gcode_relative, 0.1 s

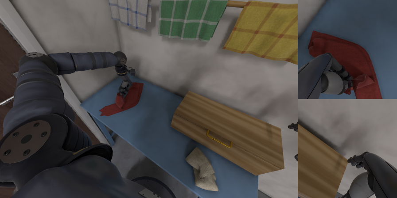R 499 -259 233, 0 0 -100, 100 0 0, 96, tips 15 -12 123, 21 106 124, 4 106 125, -13 107 122, -28 104 102. L 430 469 79, -62 9 -78, -77 12 62, 0, tips 12 -41 125, 18 -51 126, 4 -52 126, -13 -47 121, -28 -49 110. Base. Head 35 48. Camera 115 45 588, 55 38 -74, 57 -82 0

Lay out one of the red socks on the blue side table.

T2 G91 G1 X4.3 Y-1.2 Z-5.8 A0.2 B1.8 C0.3 S0.0
